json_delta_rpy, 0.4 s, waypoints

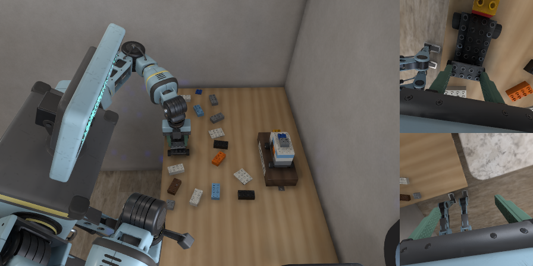R 377 -211 295, 0 0 -100, 0 -100 0, 110. L 359 343 66, 0 0 -100, 99 12 0, 57. Base. Camera 502 -498 1066, -4 67 -74, 100 6 0

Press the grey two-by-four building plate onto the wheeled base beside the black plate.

{"right": {"position": {"x": 0.1, "y": 0.1, "z": 0.0}}, "left": {"position": {"x": 1.3, "y": -5.9, "z": -0.5}, "rotation": {"roll": 0.0, "pitch": 0.0, "yaw": -0.3}, "grip": 0.42}}
